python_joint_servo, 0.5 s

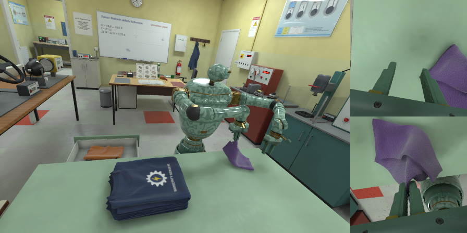R joints 101 5 -84 92 -117 103 56, 432 86 950, -9 19 -98, -3 -98 -19, 6. L joints 108 63 -105 106 -112 84 20, 507 303 879, 9 -14 -99, 1 -99 14, 45. Torso joints 245. Base. Camera 1165 -594 1459, -87 28 -41, 25 96 13
right.servo_j([1.765, 0.081, -1.459, 1.601, -2.042, 1.805, 0.976])
right.gripper.move(0.006)
left.servo_j([1.888, 1.092, -1.833, 1.858, -1.954, 1.472, 0.343])
left.gripper.move(0.045)
torso.move(0.245)
base.move(0.000, 0.000, 0.000)

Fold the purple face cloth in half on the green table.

right.servo_j([1.791, 0.026, -1.386, 1.551, -1.979, 1.812, 0.947])
right.gripper.move(0.007)
